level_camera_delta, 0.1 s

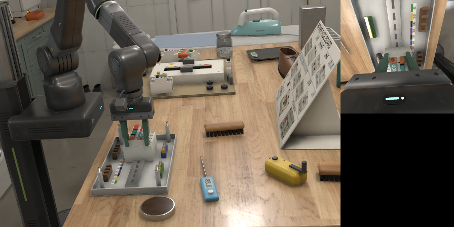R -143 532 1112, 0 100 0, -100 0 9, 44. Base. Camera 1460, -4 38 92, 100 10 0

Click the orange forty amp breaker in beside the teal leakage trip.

R500496501500500500515 B500500500
